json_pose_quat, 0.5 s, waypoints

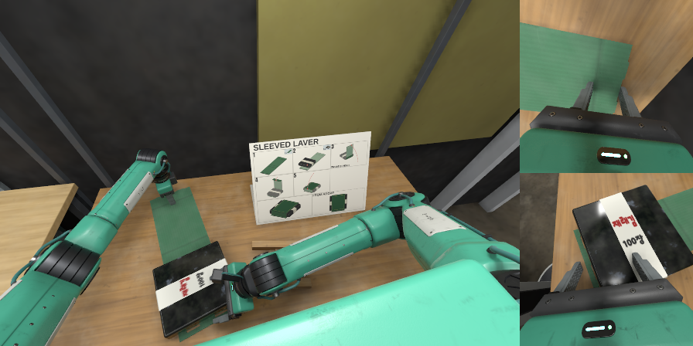R 311 53 52, 11 65 -75, 99 -4 10, 94. L 728 183 15, 2 1 -100, 98 20 2, 48. Base. Camera 129 -21 736, 65 -17 -74, -26 -97 0
{"right": {"position": [0.311, 0.053, 0.052], "rotation": [0.206, -0.664, -0.660, -0.286], "gripper": 0.094}, "left": {"position": [0.728, 0.183, 0.015], "rotation": [0.005, 0.633, 0.774, 0.008], "gripper": 0.048}, "base": [0.000, 0.000, 0.000]}

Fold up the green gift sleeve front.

{"right": {"position": [0.311, 0.052, 0.043], "rotation": [0.212, -0.672, -0.657, -0.268]}, "left": {"position": [0.720, 0.182, 0.014], "rotation": [0.090, 0.628, 0.764, 0.116], "gripper": 0.044}}
